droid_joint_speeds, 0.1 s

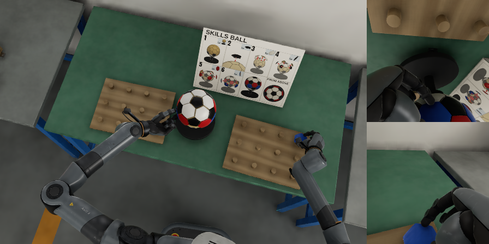R joints 11 63 -29 103 25 -55 98, 609 -381 827, 27 31 -91, 68 -73 -5, 20, tips 16 21 123, 26 71 125, 6 45 64, -14 43 57. L joints 39 79 -53 108 139 -25 132, 607 171 935, 63 -75 18, 12 32 94, 20, tips 17 -21 123, 26 -71 125, 6 -44 67, -13 -42 59. Torso joints 631. Base. Camera 103 66 2334, 32 5 -95, 14 -99 0

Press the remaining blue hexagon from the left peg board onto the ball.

[0.00, 0.00, 0.00, -0.01, 0.01, 0.01, 0.00, 0.94, 0.000, 0.000, 0.000, 0.000, 0.000, 0.000, 0.000, 0.000, 0.000, 0.000, 0.000, 0.000, 0.05, -0.01, -0.03, 0.00, -0.04, 0.02, 0.05, 0.95, 0.000, 0.000, 0.000, 0.000, 0.000, 0.000, 0.000, 0.000, 0.000, 0.000, 0.000, 0.000, 0.000, 0.000, 0.000, 0.00]
